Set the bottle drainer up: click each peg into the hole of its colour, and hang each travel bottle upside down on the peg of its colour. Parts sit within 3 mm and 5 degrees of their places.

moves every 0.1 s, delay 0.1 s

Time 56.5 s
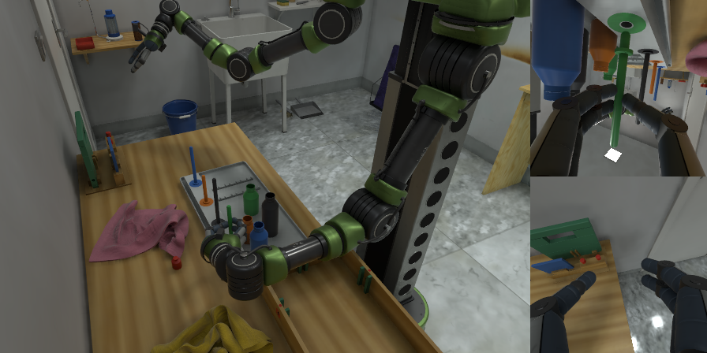C535 R378619593432571481473500596056t500463645i512536647m488536647e481615585 L476666429508530595400502508004t500511644i512490646m488490647e562650421

L502507500
L502509500
L502512499
L501514499
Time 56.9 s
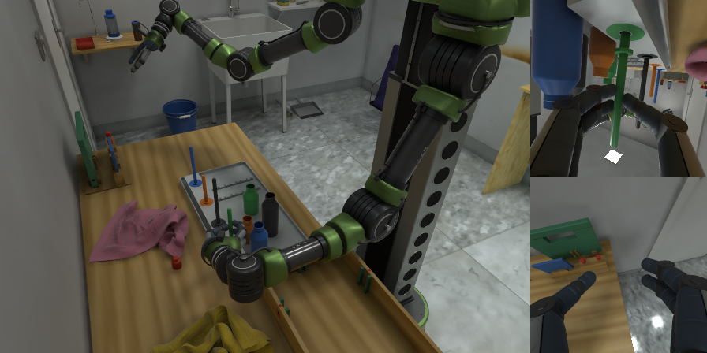C535 R378619593432571481473500596056t500463645i512536647m488536647e481615585 L476669429508531595400502508004t500511644i512490646m488490647e562650422

L501514499
L501512500
L501510500
L501510500t500479490i500521489m500521489
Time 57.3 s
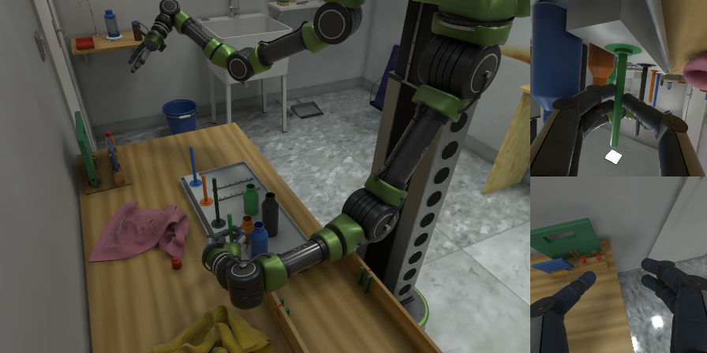C535 R378618593432571481473500596056t500463645i512536647m488536647e481615585 L476673429508531595400501508004t500511644i512490646m488490647e562650421

L502511500t500476488i500523488m500523488
L501512500t500472483i500524488m500525487
Lt500471481i500525487m500526486
Lt500471482
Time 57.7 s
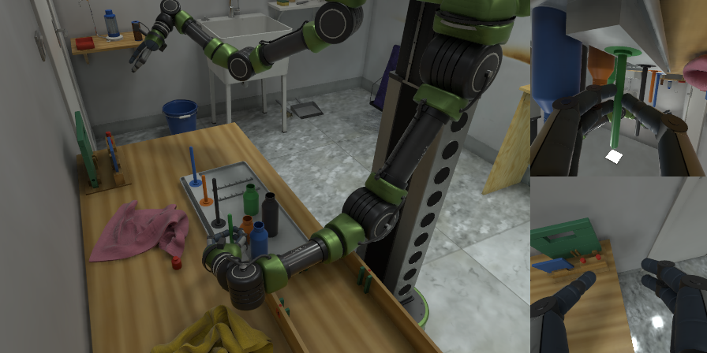C535 R379618594432571481473500596056t500463645i512536647m488536647e481615585 L476673429508530595400501508003t500510644i512490646m488490647e562649421

hold
hold
L502508500
L502505500
L502502500
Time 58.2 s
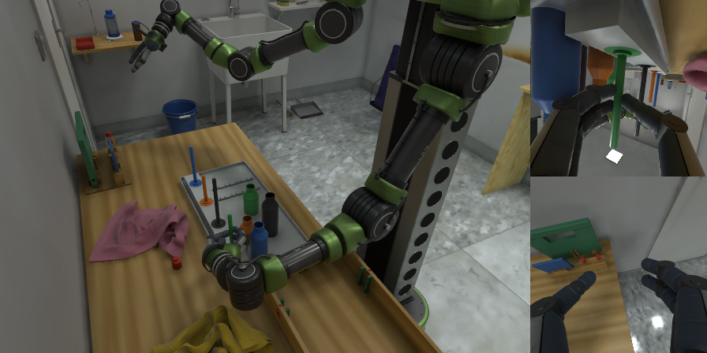C535 R379618593432571481473500596056t500463645i512536647m488536647e481614585 L476673429508530595400501508003t500510644i512489646m488490647e561649421

L502499500
L502498500
L502497500
hold
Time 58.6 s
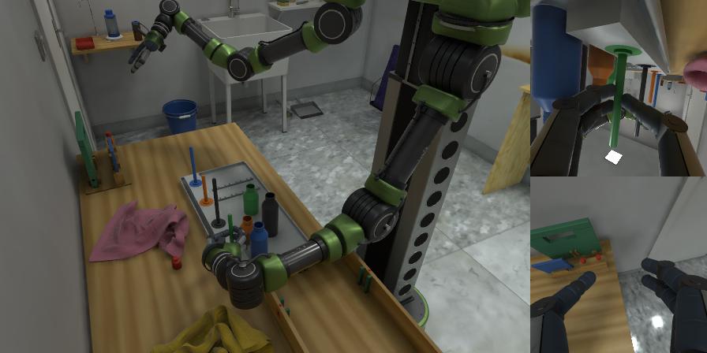C535 R378619593432571481473500596056t500463645i512536647m488536647e481615585 L476673429508531595400502508003t500510644i512490646m488490647e562650421

Lt500474484i500523488m500524487
Lt500478489i500519491m500520490
Lt500476486i500522489m500523488
Lt500473484i500524488m500525487
Lt500471482i500525487m500526486
Lt500484492i500513494m500514494
Lt500501500i500501500m500501500
Lt500502500i500499500m500499500
L501498500t500502500i500497500m500497500
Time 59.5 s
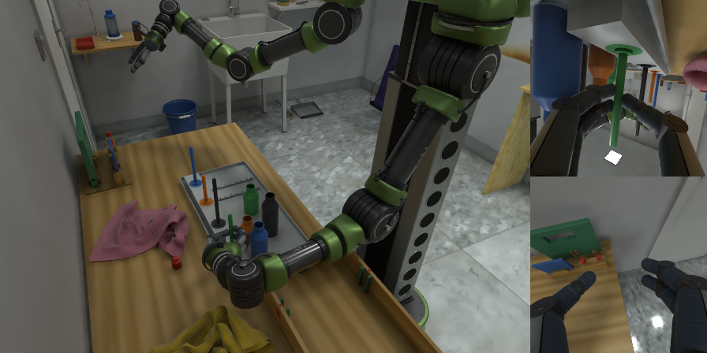C535 R378618593432571481473500596056t500463645i512536647m488536647e481615585 L476673429508531595400502508005t500511644i512489646m488489647e562650422

Lt500503500i500496500m500497500
Lt500505500i500494499m500493499
Lt500506501i500495500
Lt500503501i500497500
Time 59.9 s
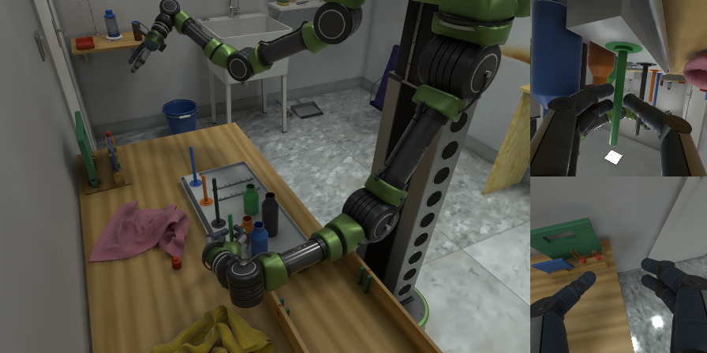C535 R378618593432571481473500596056t500463645i512536647m488536647e481615585 L476672429508531595400502508013t500516644i512485646m488485647e562650422

Lm500498500
Lt500501500
L501497497t500501500
L501493492
L500485483499499500500
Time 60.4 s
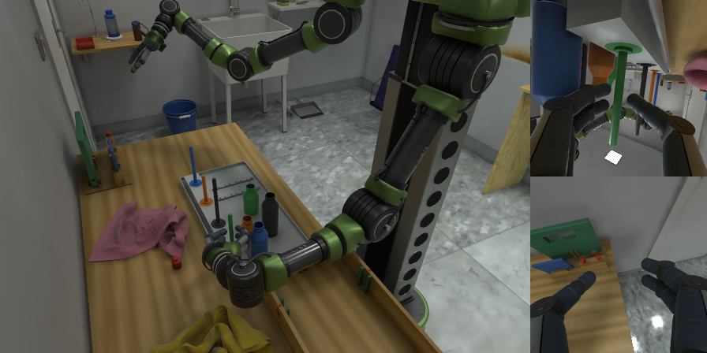C535 R378619593432571481473500596056t500463645i512536647m488536647e481615585 L476672429508531595400502508021t500519645i512482646m488481647e562650422

L501477475497498500500
L505470474494496500500
L512466478489494500500
L520465489485492500500
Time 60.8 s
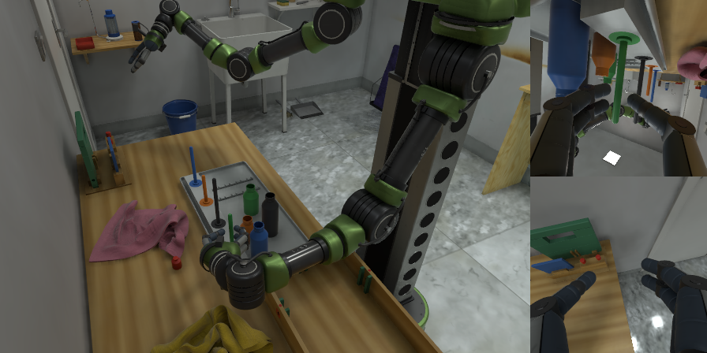C535 R378619593432571481473500596056t500463645i512536647m488536647e481615585 L476666422506534594400502505021t500520645i512482646m488481647e561648419

L528467501482490500500
L534472514481489500500
L539477525480489499500
L542483535481490499500
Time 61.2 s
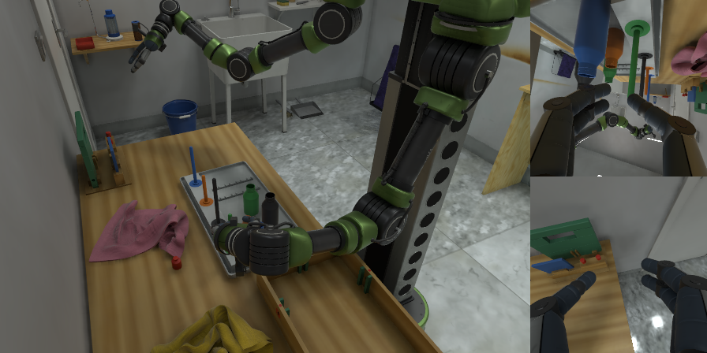C535 R378619593432571481473500596056t500463645i512536647m488536647e481615585 L482657420497549587400502496021t500520645i512482646m488481647e570654423

L544490543482490499500
L542499547486492500500
L536507546
L526512537
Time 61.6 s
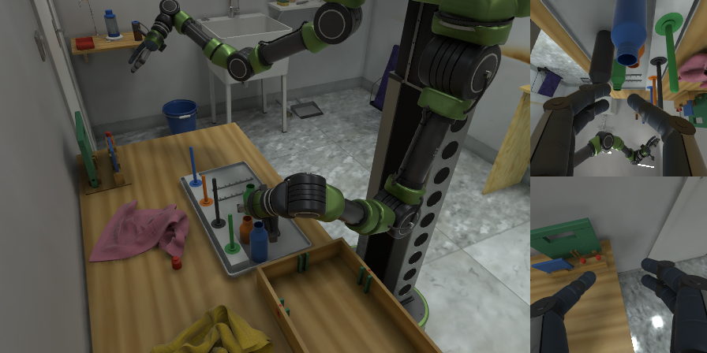C535 R378619593432571481473500596056t500463645i512536647m488536647e481615585 L497652434487569571402501481021t500520645i512482646m488481647e584660436

L515512524
L506509512
L502504504500500500500
hold
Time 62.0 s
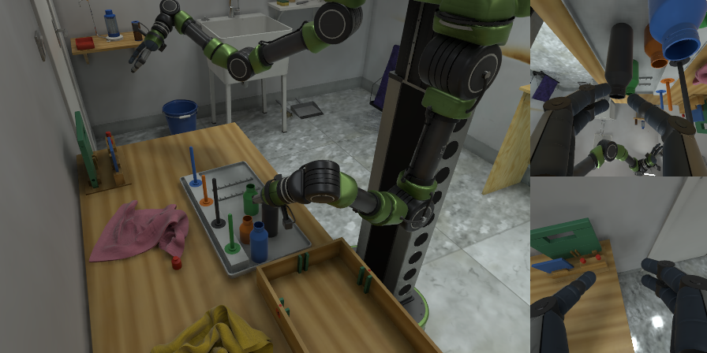C535 R378618593432571481473500596056t500463645i512536647m488536647e481615585 L504656444486571569402500480021t500520645i512482646m488481647e594662443

hold
hold
Lt500509500i500490500m500491500
Lt500517500i500482500m500483500
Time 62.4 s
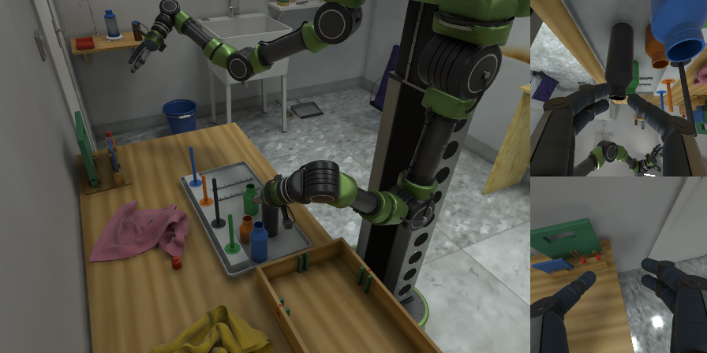C535 R378618593432571481473500596056t500463645i512536647m488536647e481615585 L504656444486571569402500480022t500520645i512482646m488481647e594662443

Lt500516500m500484500
hold
hold
Li500498500
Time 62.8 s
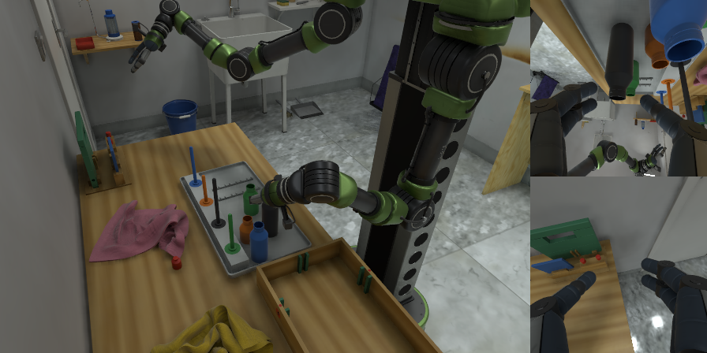C535 R378619593432571481473500596056t500463645i512536647m488536647e481615585 L504656444486571569402500480055t500537645i512465646m488464647e594662443

L501504502
L501511506
L500521512500501500500
L499530517
L498532518
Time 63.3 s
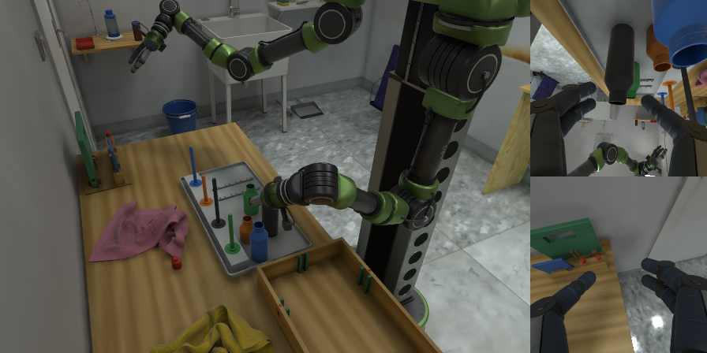C535 R378619593432571481473500596056t500463645i512536647m488536647e481615585 L503660446486571569402500480056t500537645i512464646m488464647e596662444

L499527515
L500518510
hold
hold
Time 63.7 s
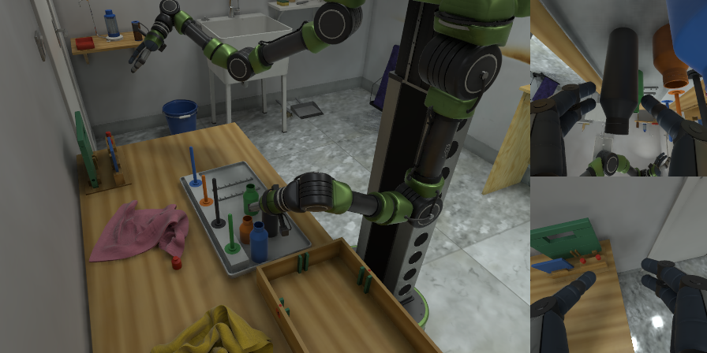C535 R378619593432571481473500596056t500463645i512536647m488536647e481615585 L503669451487571569402500481056t500537645i512464646m488464647e601663447

hold
hold
Lt500496500i500504500m500504500
Lt500495500i500505500m500505500
Lm500505500
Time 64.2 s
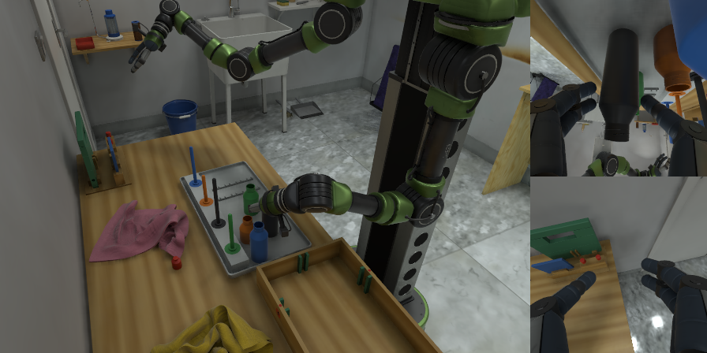C535 R378619593432571481473500596056t500463645i512536647m488536647e481615585 L503670452486571569402500481053t500536645i512465646m488465647e602663447

Lt500495500i500505500m500505500
Lt500495500i500505500m500505500
Li500505500m500505500
Lt500501500i500499500m500505500
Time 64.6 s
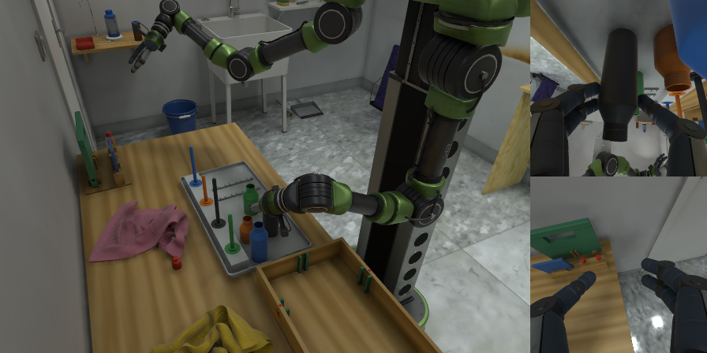C535 R378619593432571481473500596056t500463645i512536647m488536647e481615585 L503670452486571569402500481044t500531645i512470647m488470647e602663447

Lt500497499i500502499m500502499
Lt500492498i500505499m500504499
Lt500488497i500508498m500506498
R503499498 L501498499t500490498
R507498489497502499500 L501492499m500508498
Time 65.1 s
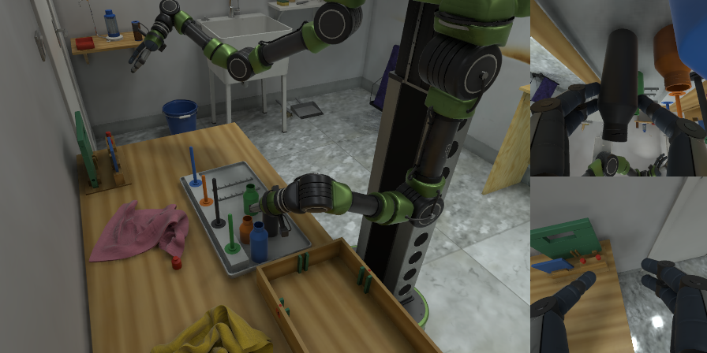C535 R378619593432571481473500596056t500463645i512536647m488536647e481615585 L503670452486571569402500481041t500529645i512471646m488472647e602663447

R513498477494503499500 L501482499500500501500
R521497459490504497500 L501462499499501503500i500508499
R529497445487505495500 L501443498497504507500
R533497435484504492500 L502431495493508514500
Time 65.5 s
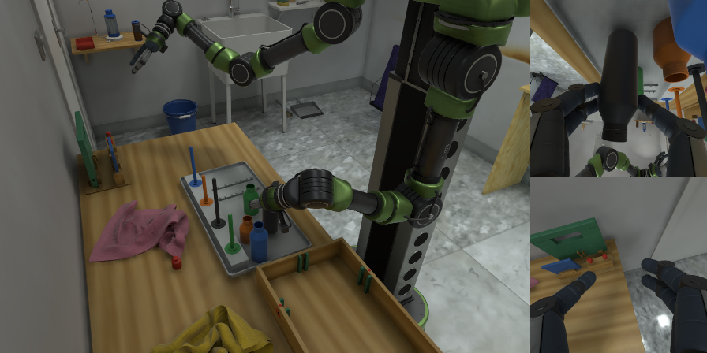C535 R381618587433571479475506597056t500463645i512536647m488536647e483620582 L503665452486571569402499481040t500529645i512471646m488472646e600663446

R535497432483502490500 L502429493490512521500
R535497432483500488500 L501437492487515527500
R536497432483498486500 L498447492486517530500
R536497433483497484500 L496460494485518531500
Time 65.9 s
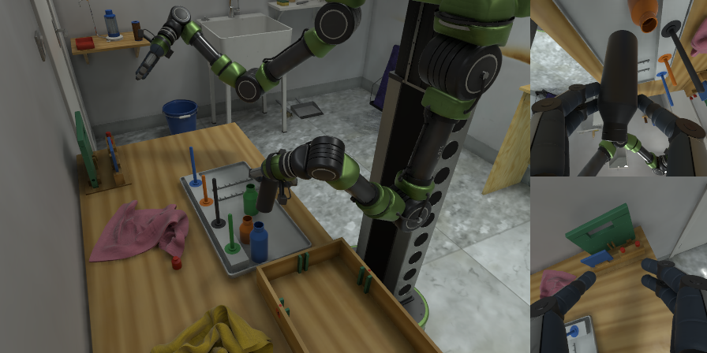C535 R391618568438573470481523595056t500463645i512536647m488536647e489631573 L502645450480574565402482491040t500529645i512471647m488472646e590662442

R535497433484495483500 L494469495485518532500
R535496433485494482500 L492479497485517532500
R535497433485492480500 L490486499486517531500
R535497434486491479500 L487493501486517531500
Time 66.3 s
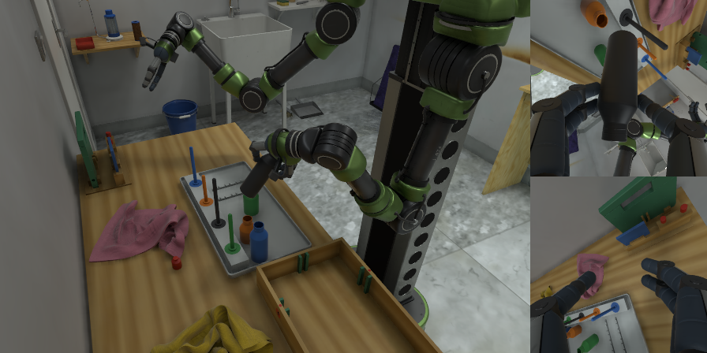C535 R405617542456576452484546587056t500463645i512536647m488536647e491637565 L500630448463575556419445520040t500529645i512471647m488472646e587661440

R535497435487490477500 L485497503486517530500
R535497435488489476500 L483501505486517530500
R535497435489488475500 L481503507486516530500
R535498436491487474500 L479505509486516530500
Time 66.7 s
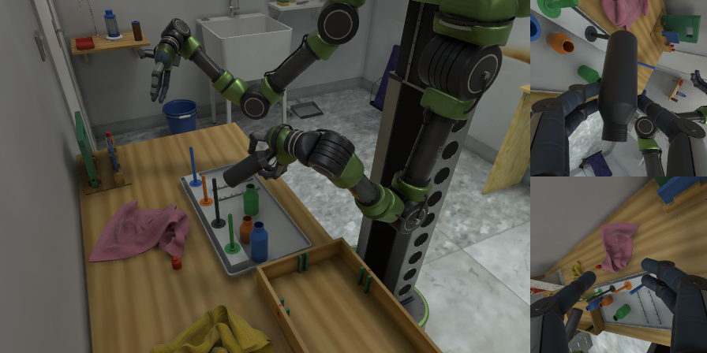C535 R415616522478576439489560579056t500463645i512536647m488536647e492639557 L495628448450569552444428542040t500529645i512471647m488472646e589662441

R535499437492486473500 L476505510487516529500
R534499438494486473500 L474502511487516528500
R534500438495485473500 L473499510488515526500
R535501438497484473500 L477495508491511520500
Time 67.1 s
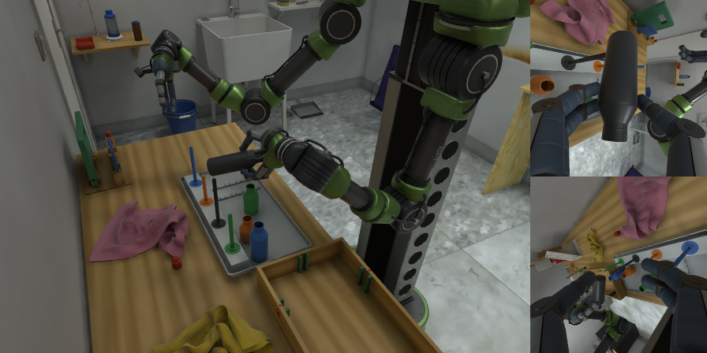C535 R429616498515570430499571570056t500463645i512536647m488536647e491639548 L486630452437557553484424563040t500529645i512471647m488472646e588661441

R536503439498484474500 L484493505494506513500
R537506441500484481500 L492494502
R537508445500486488500
R531509457500489494500
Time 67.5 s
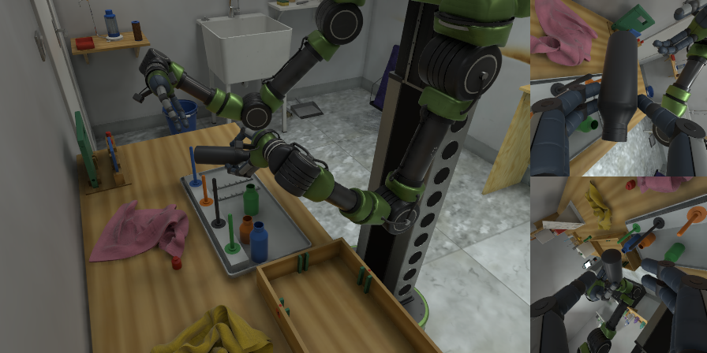C535 R440617479544560433508572569056t500463645i512536647m488536647e491638537 L479628454433550554504429570040t500529645i512471647m488472646e583660439

R522508472500493497500
R511505487
hold
hold
